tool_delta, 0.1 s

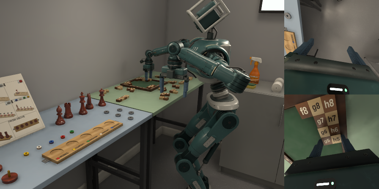R 63 537 2097, 1 100 -1, 53 1 85, 58. L 152 360 1145, 0 100 -1, 83 0 -55, 110. Base. Camera 1373, 1 31 95, 100 -2 0

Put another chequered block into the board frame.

R500500502499501500515 B500500500
